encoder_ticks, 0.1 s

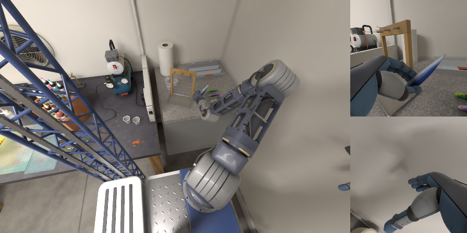R joints -25 4 4 123 -43 26 64, 603 41 308, 0 0 -100, 100 0 0, 81, tips 13 -10 103, 18 89 104, 3 90 105, -11 90 102. L joints 37 61 -33 127 26 -63 78, 356 657 101, 43 69 -58, 64 -69 -34, 17, tips 13 -24 105, 21 -54 106, 5 -54 105, -9 -35 49. Torso joints 632. Camera 76 72 743, 11 57 -82, 98 -19 0
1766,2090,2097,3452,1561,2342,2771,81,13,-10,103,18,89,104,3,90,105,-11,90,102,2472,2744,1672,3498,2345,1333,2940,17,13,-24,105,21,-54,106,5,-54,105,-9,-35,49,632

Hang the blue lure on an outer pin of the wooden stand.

1766,2090,2097,3452,1561,2342,2771,81,13,-10,103,18,89,104,3,90,105,-11,90,102,2522,2772,1695,3539,2367,1205,3043,2,13,-32,103,20,-50,105,5,-51,104,-9,-35,49,632
